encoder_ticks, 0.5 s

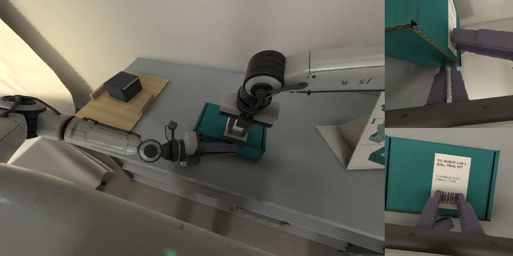R joints 109 16 -112 104 -92 69 92, 468 -35 93, 28 -2 -96, -7 -100 0, 35. L joints 61 49 -105 120 116 17 -148, 409 -35 66, 42 -88 -21, 9 -19 98, 9. Torso joints 342. Base. Head 17 52. Camera 141 22 484, 59 18 -79, 29 -96 0
3292,2228,769,3236,996,2838,3099,35,2746,2607,849,3409,3365,2241,363,9,342,0,0,2048,2242,2640

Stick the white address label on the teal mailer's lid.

3303,2238,786,3234,1031,2855,3079,65,2752,2607,844,3411,3377,2250,356,25,342,0,0,2048,2241,2640
